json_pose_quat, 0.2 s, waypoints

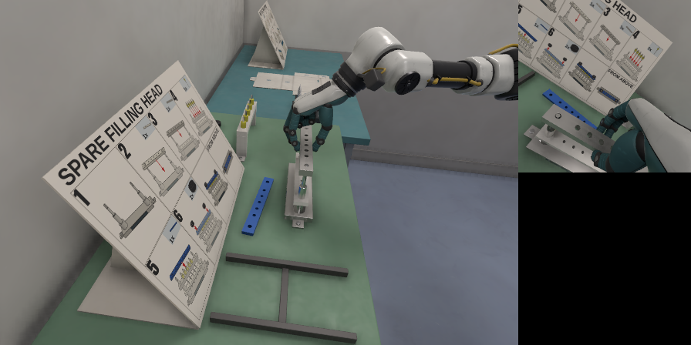R 465 -533 130, 4 7 -100, 92 -39 0, 21, tips 15 28 124, 24 64 125, 6 64 125, -10 43 56, -22 42 51. Base. Camera 737 -9 470, -25 -77 -59, -96 27 6
{"arm": {"position": [0.465, -0.533, 0.130], "rotation": [0.021, -0.834, -0.550, -0.035], "gripper": 0.021, "thumb": [0.015, 0.028, 0.124], "index": [0.024, 0.064, 0.125], "middle": [0.006, 0.064, 0.125], "ring": [-0.010, 0.043, 0.056], "little": [-0.022, 0.042, 0.051]}, "base": [0.000, 0.000, 0.000]}

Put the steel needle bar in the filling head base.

{"arm": {"position": [0.464, -0.532, 0.128], "rotation": [0.022, -0.834, -0.551, -0.036], "gripper": 0.007, "thumb": [0.016, 0.040, 0.121], "index": [0.023, 0.058, 0.124], "middle": [0.006, 0.058, 0.123], "little": [-0.021, 0.042, 0.051]}}
